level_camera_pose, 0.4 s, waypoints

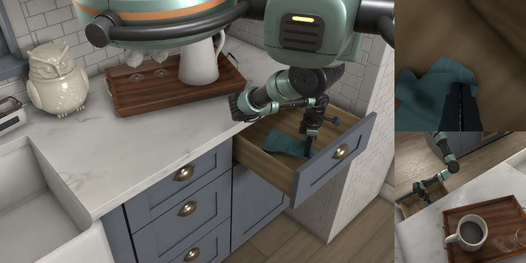R 369 956 1037, 0 100 0, -21 0 -98, 2. Camera 1695, -3 63 78, 100 4 0
R592739509500600500479500402002

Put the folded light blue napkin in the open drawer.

R590729508500600500472500404047
